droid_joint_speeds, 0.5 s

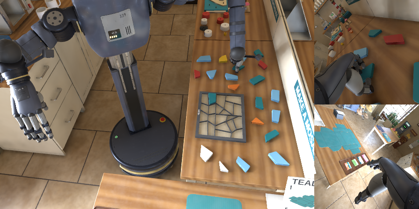R joints 59 68 -27 120 -109 97 -142, 481 -336 405, 0 0 -100, 100 0 0, 96, tips 15 -12 123, 21 106 124, 4 106 125, -13 107 122, -28 104 102. L joints 47 88 -103 99 61 -72 167, 187 599 1, -2 2 -100, 76 -65 -2, 19, tips 17 -22 106, 17 -69 107, 6 -44 71, -10 -40 64, -21 -39 57. Torso joints 834. Base. Camera 1034 -128 978, -62 17 -76, 36 93 -9

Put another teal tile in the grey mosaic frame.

[0.00, 0.00, 0.00, 0.00, 0.00, 0.00, 0.00, 0.00, 0.000, 0.000, 0.000, 0.000, 0.000, 0.000, 0.000, 0.000, 0.000, 0.000, 0.000, 0.000, 0.000, 0.000, 0.000, 0.02, 0.05, 0.03, 0.09, -0.02, -0.07, -0.03, 0.96, 0.001, -0.007, -0.001, 0.001, 0.006, -0.001, 0.000, 0.000, -0.009, 0.000, 0.000, -0.009, 0.000, -0.002, -0.008, 0.000, 0.000, 0.000, 0.000]
